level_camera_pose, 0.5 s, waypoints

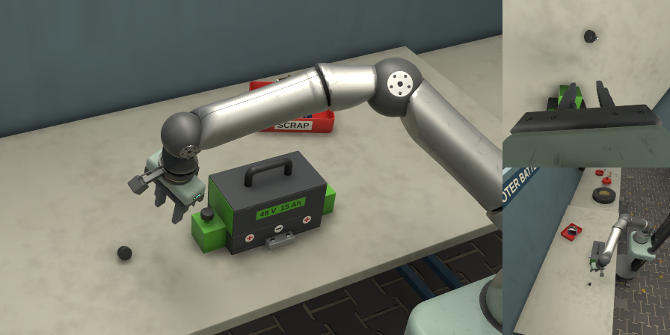R -95 969 1067, -14 96 24, -72 -26 64, 38. Camera 1918, 4 63 78, 100 -6 0
R476742517486596524428474564038

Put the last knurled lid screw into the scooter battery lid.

R463747512477589539403475499041
